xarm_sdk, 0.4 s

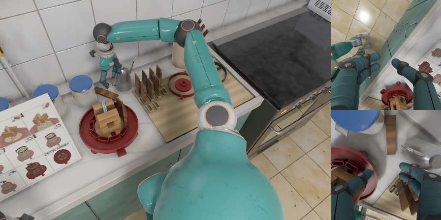R 484 -451 149, -1 3 -100, -12 -99 -3, 54, tips 0 -36 145, 12 35 147, -12 35 147. L 399 166 222, 2 -9 -100, 98 -19 4, 22, tips 0 20 145, 12 -19 147, -12 -19 146. Base. Camera 100 171 924, 12 -57 -81, -95 -29 6
right.set_servo_cartesian([484.4, -450.8, 149.2, -178.5, 0.9, -6.6])
right.set_gripper_position(363)
right.move_thumb(0.0, -36.2, 145.2)
right.move_index(11.5, 34.6, 146.6)
right.move_middle(-11.5, 34.8, 146.7)
left.set_servo_cartesian([399.1, 166.2, 222.0, 177.8, 4.6, 79.0])
left.set_gripper_position(149)
left.move_thumb(0.0, 20.2, 145.3)
left.move_index(11.5, -19.0, 146.5)
left.move_middle(-11.5, -18.9, 146.4)
base.move(0.0, 0.0, 0.0)

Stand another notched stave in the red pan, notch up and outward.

right.set_servo_cartesian([537.9, -475.4, 141.1, -178.5, 0.9, -6.6])
right.set_gripper_position(364)
right.move_thumb(0.0, -35.9, 145.1)
right.move_index(11.5, 34.2, 146.4)
right.move_middle(-11.5, 34.5, 146.7)
left.set_servo_cartesian([399.5, 166.4, 221.7, 177.8, 4.6, 79.0])
left.set_gripper_position(151)
left.move_thumb(0.0, 20.3, 145.4)
left.move_index(11.5, -19.4, 146.6)
left.move_middle(-11.5, -19.3, 146.5)
